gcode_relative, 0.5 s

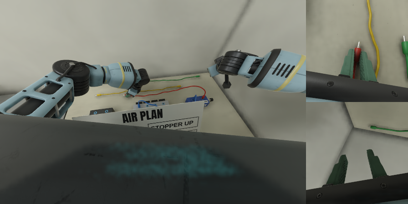R 596 -296 215, 73 -25 -64, -17 84 -52, 41. L 521 228 16, 0 58 -82, 100 0 0, 13. Base. Head 6 55. Camera 95 7 573, 56 6 -82, 10 -100 0

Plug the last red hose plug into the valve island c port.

T1 G91 G1 X6.2 Y6.2 Z3.5 A-3.9 B2.6 C3.1 S40.5
T2 G91 G1 X1.1 Y-8.6 Z17.6 A-3.7 B3.0 C-1.5 S0.1
